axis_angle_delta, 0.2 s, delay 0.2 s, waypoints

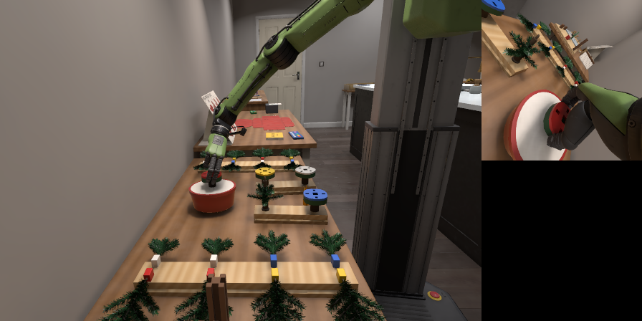R 90 -670 832, 11 -32 -94, 98 20 5, 61, tips 19 12 125, 24 88 125, 6 87 125, -10 42 57. Base. Camera 899 -408 1170, -93 -18 -32, -18 98 -5

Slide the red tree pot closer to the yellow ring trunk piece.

position: -3.0 -0.5 0.2; rotation: -0.22 0.37 -0.90 2.6; gripper: 4.7; thumb: 0.0 4.4 -1.4; index: -0.2 -2.7 -0.4; middle: 0.0 -2.5 -0.6; ring: 0.0 0.0 0.0
base: 0.0 0.0 0.0
